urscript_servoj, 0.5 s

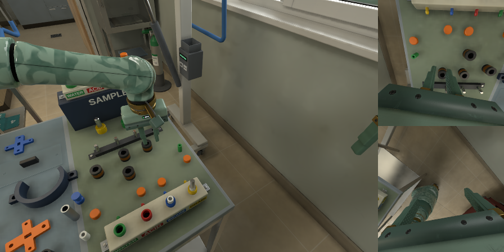R joints 98 74 -75 115 145 -131 90, 405 -369 1079, 0 0 -100, -1 -100 0, 110. L joints 109 31 -115 95 123 -83 109, 503 153 950, -1 0 -100, -40 91 0, 24. Torso joints 326. Base. Head 5 45. Camera 152 7 1364, 70 6 -71, 9 -100 0
servoj([1.7190, 1.2947, -1.3163, 2.0125, 2.5275, -2.2872, 1.5720]) # right
rq_move(0) # right
servoj([1.9079, 0.5357, -2.0086, 1.6632, 2.1537, -1.4567, 1.8948]) # left
rq_move(198) # left
set_torso([0.326])
set_base([0.000, 0.000, 0.0000])
set_head([0.0865, 0.7848])

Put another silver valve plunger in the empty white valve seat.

servoj([1.8065, 0.5652, -1.9922, 1.3179, 2.1846, -1.4744, 1.7145]) # left
